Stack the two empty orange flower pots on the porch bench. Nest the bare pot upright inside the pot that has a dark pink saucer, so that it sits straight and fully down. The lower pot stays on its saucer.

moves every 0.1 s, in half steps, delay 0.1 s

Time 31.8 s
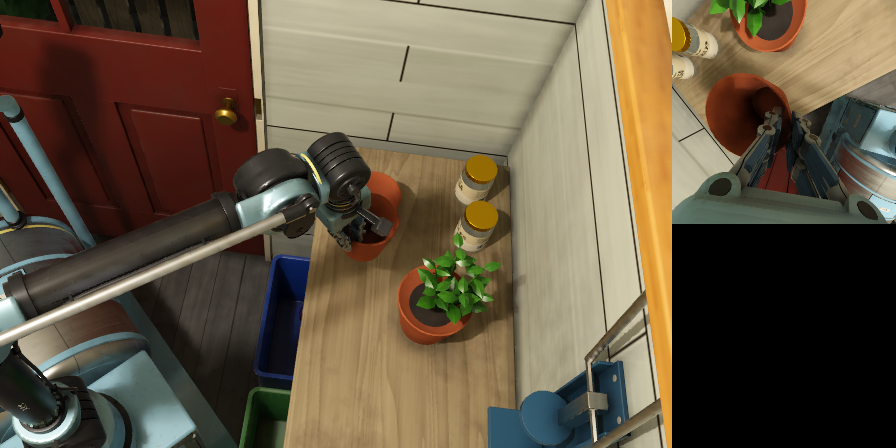C561 R522756393513599509423516439013

R524500611
R523504603
R520510588
R514520563
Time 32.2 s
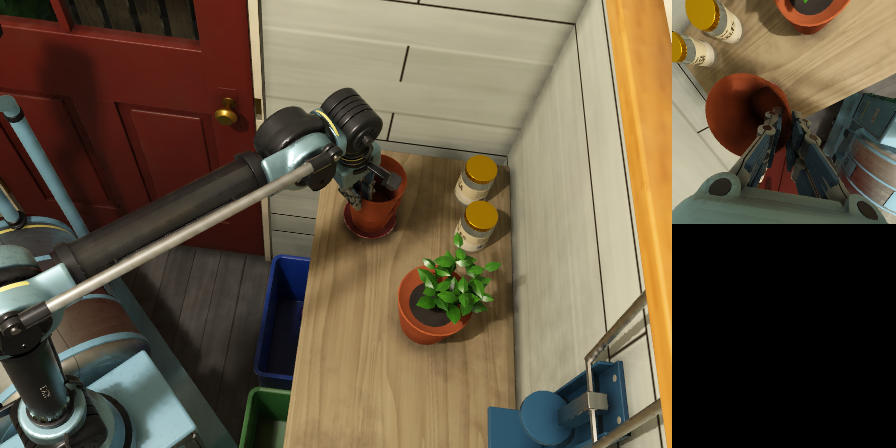C561 R527757414513599510423516439013

R508526538
R503518519
hold
R500500502
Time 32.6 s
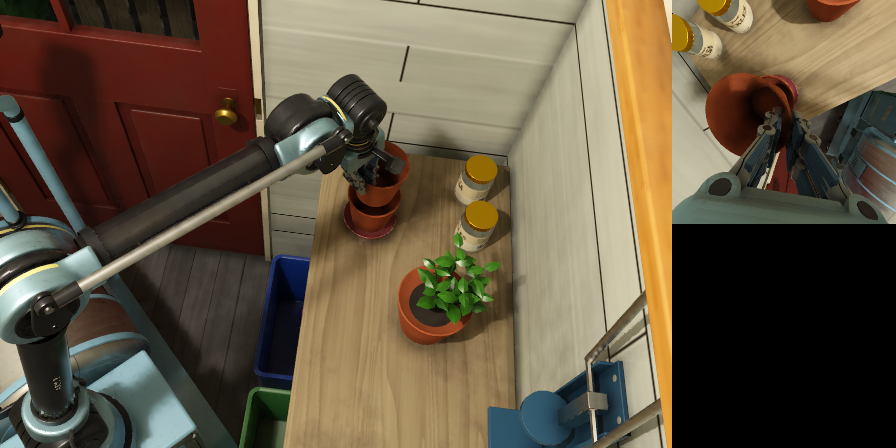C561 R528761421513599511423517439013

hold
R498498502500500498500
R498504502
R497516506
